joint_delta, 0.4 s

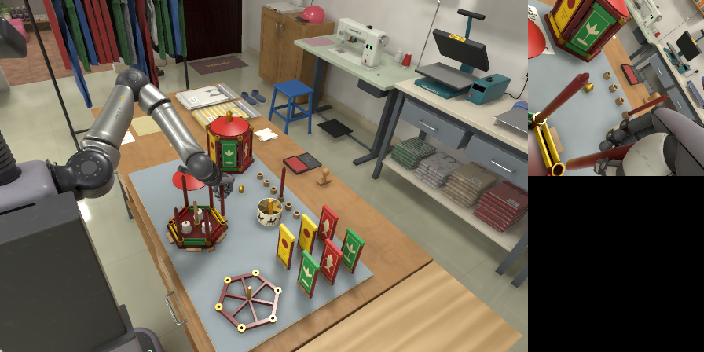R joints 124 33 -89 135 -58 65 64, 61 -507 166, -3 3 -100, 34 -94 -4, 7, tips 13 27 105, 20 46 105, 5 47 105, -8 36 47. Torso joints 831. Base. Camera -695 -153 931, 64 -44 -63, -53 -85 5

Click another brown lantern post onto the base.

R493527531482513485490493t500508498i499496498m500496498r500500500 B500500500
